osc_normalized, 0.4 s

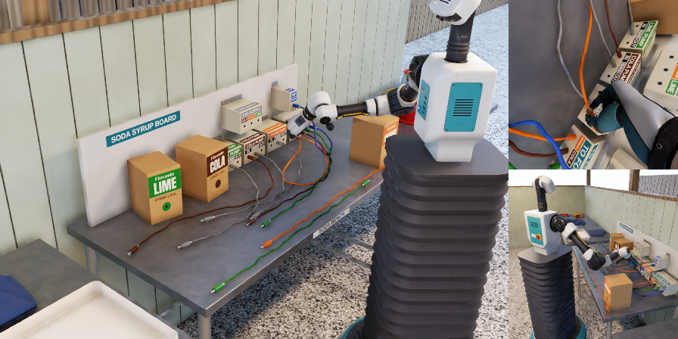R 400 -605 109, 4 -73 -68, 83 40 -38, 2, tips 15 35 124, 16 59 125, 6 45 63, -10 43 56, -22 42 50. Base. Camera 630 1645 1053, -2 -90 -44, -100 2 1

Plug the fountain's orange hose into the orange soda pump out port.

[0.032, -0.088, -0.054, -0.110, 0.159, 0.407, 1.00, 0.000, 0.000, 0.000, 0.000, 0.000, 0.000, 0.000, 0.000, 0.000, 0.000, 0.000, 0.000, 0.000, 0.000, 0.000, 0.000, 0.000, 0.000]
